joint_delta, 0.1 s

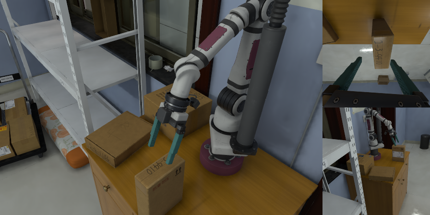R joints -40 -14 136 -3 40 -16, 223 209 240, 25 30 -92, -66 75 7, 80. Camera 169 717 768, 8 -80 -59, -99 -10 0

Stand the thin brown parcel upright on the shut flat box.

R449524481464497507500
